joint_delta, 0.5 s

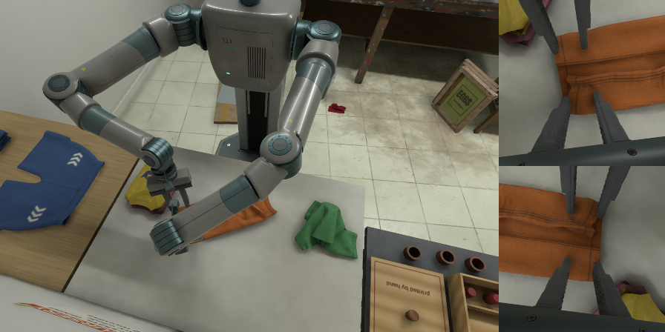R joints 86 36 -100 113 -112 69 52, 606 -113 19, 26 15 -96, 50 -87 0, 36. L joints 85 -1 -98 44 -71 85 -107, 690 -57 19, -25 -14 -96, -49 87 0, 38. Torso joints 647. Base. Camera 878 220 875, -50 -15 -85, -25 97 -2

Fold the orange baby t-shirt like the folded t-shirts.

R498496500501496500506490 L500508499514499498505489 B500500500
